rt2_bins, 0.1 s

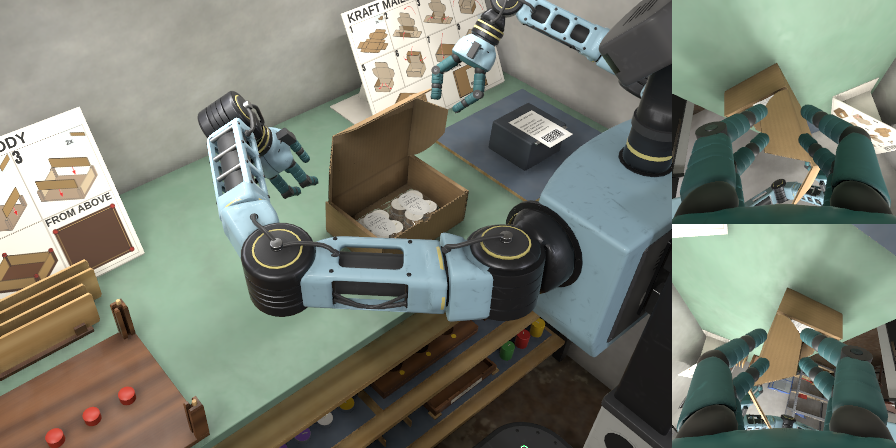R 551 -167 992, 0 60 -80, -90 -35 -27, 34, tips 19 -25 131, 19 25 131, -19 25 131, -19 -25 131. L 545 209 994, 2 -60 -80, 91 -32 27, 34, tips 19 25 131, 19 -25 131, -19 -25 131, -19 25 131. Base. Camera -277 773 1808, 57 -45 -69, -62 -79 0

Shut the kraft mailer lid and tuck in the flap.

0 129 128 128 128 128 130 177 128 128 128 128 128 128 128 128 128 128 128 128 129 128 128 129 127 126 179 128 128 128 128 128 128 128 128 128 128 128 128 128 128 128
